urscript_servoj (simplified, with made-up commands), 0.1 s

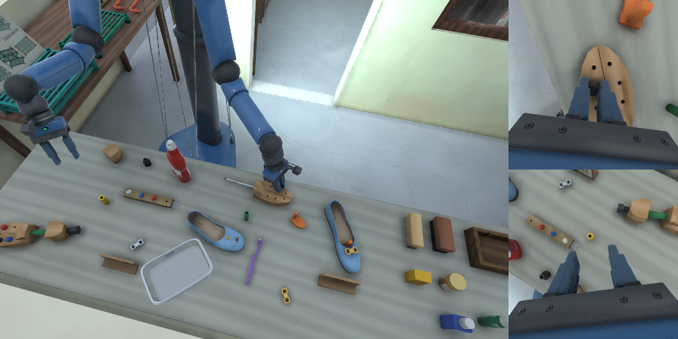R joints -15 29 79 17 -83 145, 654 6 234, 31 39 -87, 78 -62 0, 45. L joints 55 16 71 -7 -69 -159, 353 650 56, 8 31 -95, 96 -26 0, 17. Torso joints 842. Base. Camera 836 719 980, -48 -18 -86, -42 91 5
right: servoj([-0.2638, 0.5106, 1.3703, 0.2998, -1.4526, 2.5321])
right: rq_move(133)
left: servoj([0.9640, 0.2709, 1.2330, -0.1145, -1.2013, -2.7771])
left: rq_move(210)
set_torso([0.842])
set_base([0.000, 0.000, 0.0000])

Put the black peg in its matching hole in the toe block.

right: servoj([-0.2664, 0.5146, 1.3641, 0.2977, -1.4510, 2.5338])
left: servoj([0.9658, 0.2849, 1.1787, -0.1128, -1.1753, -2.7760])
left: rq_move(254)
set_base([0.000, 0.000, -0.0002])
